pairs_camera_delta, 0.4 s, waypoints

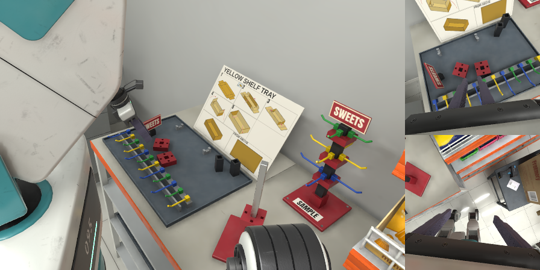R 54 315 399, -4 81 58, -1 58 -81, 128. L -203 2 1115, 38 66 66, 36 55 -75, 30. Base. Camera 763, 4 -81 -58

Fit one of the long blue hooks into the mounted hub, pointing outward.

R: position x=-1 y=+1 z=+0 rotation rx=-0.1 ry=+0.0 rz=+0.0 | L: position x=-108 y=-45 z=+116 rotation rx=-0.4 ry=-13.4 rz=-6.5 | base forward=+0 left=+0 turn_left=+0.0
